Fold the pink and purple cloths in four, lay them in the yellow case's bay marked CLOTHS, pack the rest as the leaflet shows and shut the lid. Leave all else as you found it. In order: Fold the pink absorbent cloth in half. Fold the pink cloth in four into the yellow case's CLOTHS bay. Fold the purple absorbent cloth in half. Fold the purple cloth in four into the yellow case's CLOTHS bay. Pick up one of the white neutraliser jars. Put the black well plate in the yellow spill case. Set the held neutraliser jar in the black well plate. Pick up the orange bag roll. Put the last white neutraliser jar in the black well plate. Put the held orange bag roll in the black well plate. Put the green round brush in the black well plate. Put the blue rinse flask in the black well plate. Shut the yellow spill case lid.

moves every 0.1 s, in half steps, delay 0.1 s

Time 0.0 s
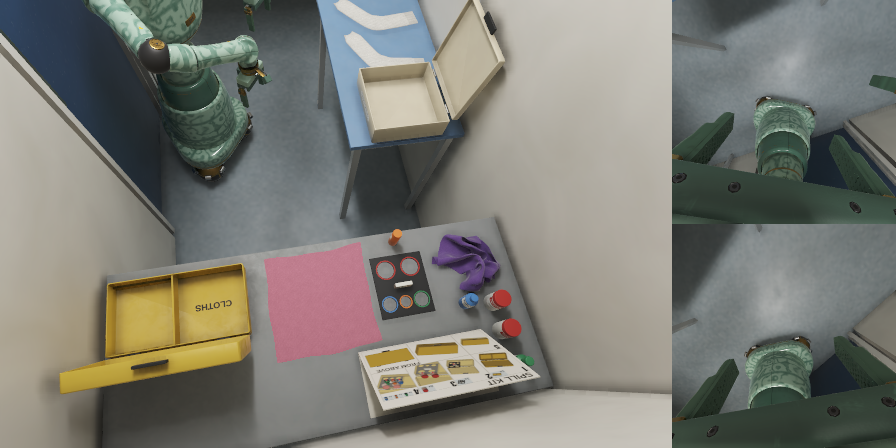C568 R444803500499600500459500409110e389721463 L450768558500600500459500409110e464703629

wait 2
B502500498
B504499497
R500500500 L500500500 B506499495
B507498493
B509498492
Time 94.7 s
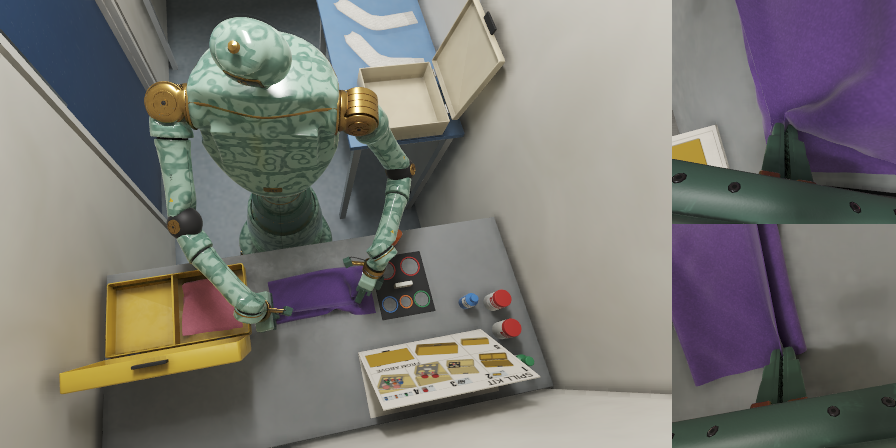C568 R476821297525597505519500402002e416753348 L543821309476582447533558575002e574775409

hold
hold
R500500502500500500522 L500498500500500500522
hold
hold
R500498500 L500500502
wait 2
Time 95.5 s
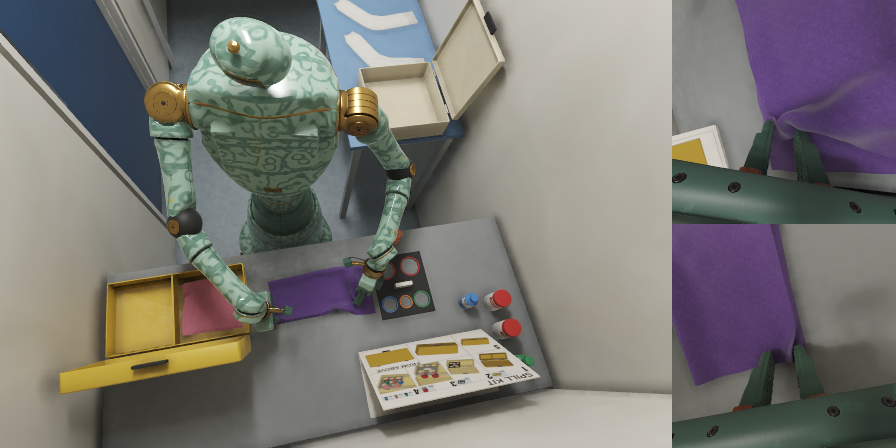C568 R476821297525597505518500402024e416753348 L543821309476582447533558575024e574775409

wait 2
R500496498 L502496502
R501492494 L503490505
R502480488 L508482510
R503466484 L511470515e514492511
R506454491500504502500 L511458515500502498500e519488508
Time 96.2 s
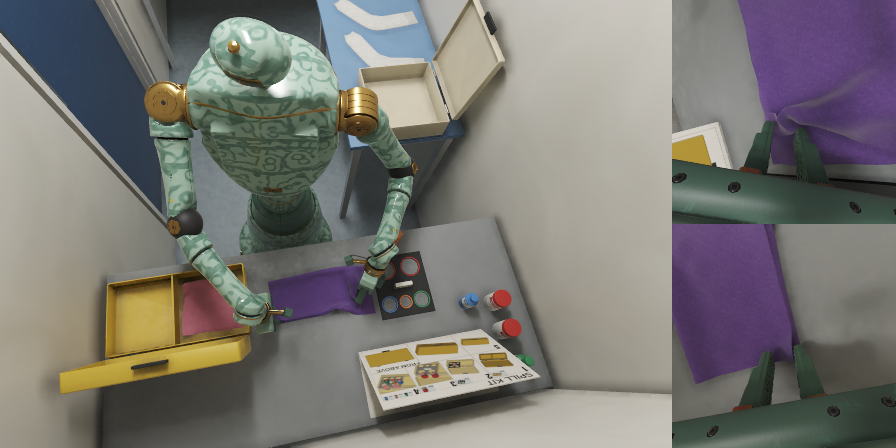C568 R477818295525597505518500402024e417751347 L544818311476582447533558575024e576774409

R509446504502512502500 L508446512e525482499
R516452520503524505500 L495446503506508493500e525480479
R527468536503538507500 L481456494511518486500e517482448
R537484548505550507509 L466472487518528481510e504484421
R539492557505558507500 L455486481524538474500e487486402
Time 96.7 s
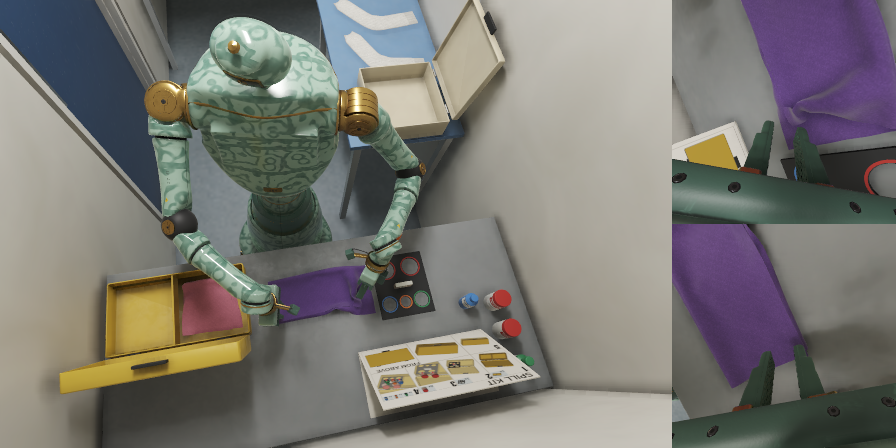C568 R482807299522598501496502400024e414749345 L543806312478586454544551574025e581770406

R543494560505562507518 L449496477526546473512e471486390
R543496562505562505500 L445498479530548473500e459486392
R545496562503562505509 L445498481531548478508
R543496560501562504500 L445498479530550482500
R543496562501564504504 L447498479530550484500
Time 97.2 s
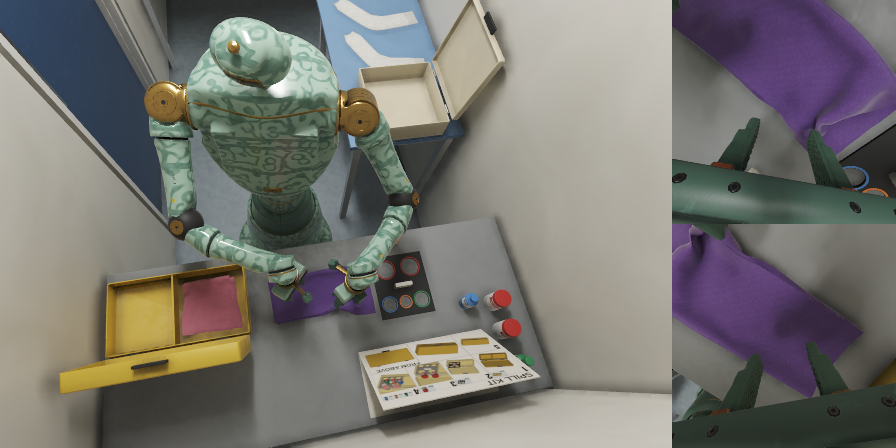C568 R493806315514599493443502418051e418751347 L528805306486598487581519555054e573766378

R543496562502562502500 L451496480529546488500
R541494559500560502500 L457496483526540491500
R539494557498560502500 L464496487522532494500
R535496550496552499500 L475496491515522497500
R530496543498542500500 L487498495509514498500
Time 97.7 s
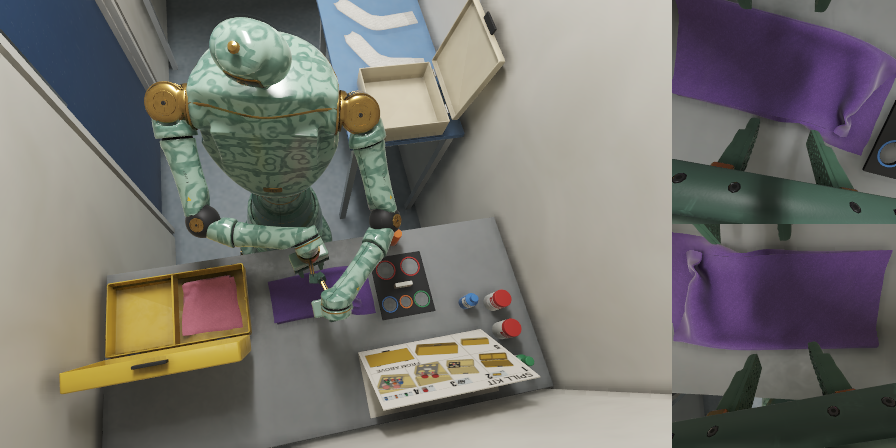C568 R504805331506599486408500461055e428753350 L517805301496599514597501523054e556758357

R522496531498532500500e527508516 L494498499
R512498519498520500500
R506498511500510500500
L498500500500500500500
R500500500
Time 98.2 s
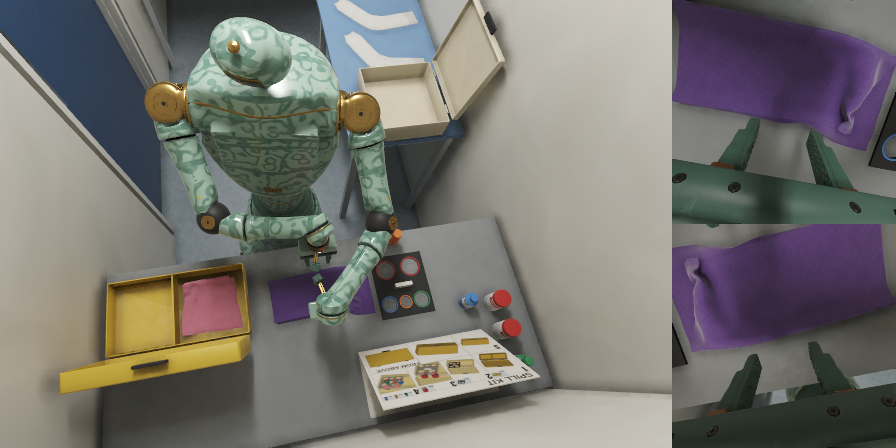C568 R508805337503599483402500482055e435754353 L515805301497599517598500518054e553756354

hold
hold
L510504510496506499482
L523512519494516499465
L535520530490524498500
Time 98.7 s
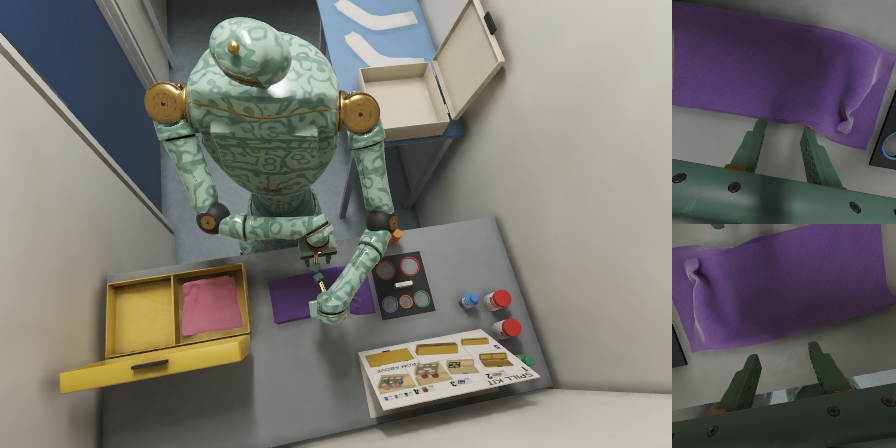C568 R508805337503599483402500481055e435754353 L517805302498599515599500515025e553757355

L541524537486532497493
L543530537484534497500
L540536533487534495500e533532558
L530542524489530496500
L519544516491524496500
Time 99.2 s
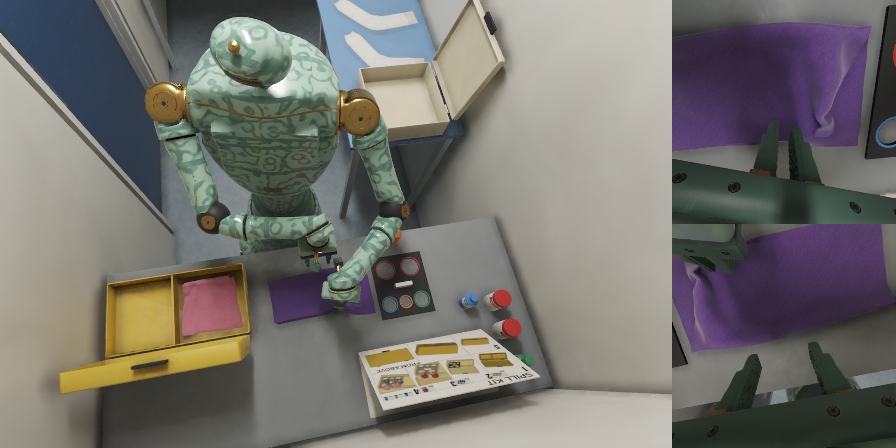C568 R508805337503599483402500481055e435754353 L527814310504600503599497486012e564764368

L513538509495514497500
L505528505498506498500
L502520502
L498514502
L498506502
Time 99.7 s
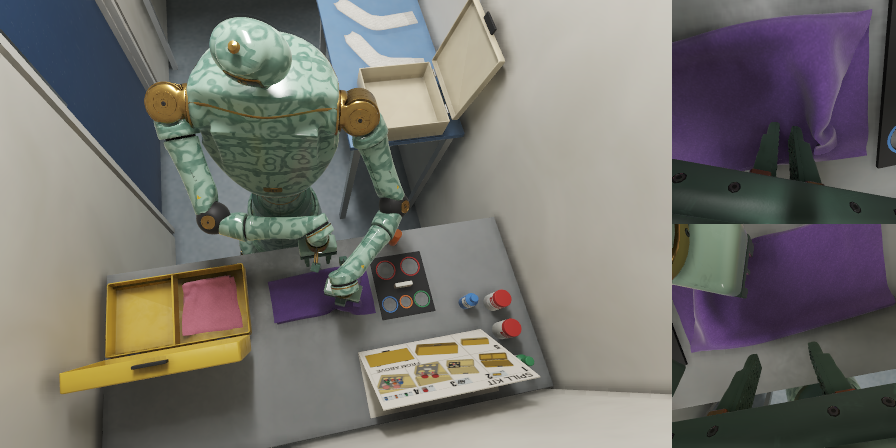C568 R508805337503599483402500481055e435754353 L530822312506600499597494477012e566768374

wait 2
L500500500
L500502500
L500502500
L500502500
L500502500
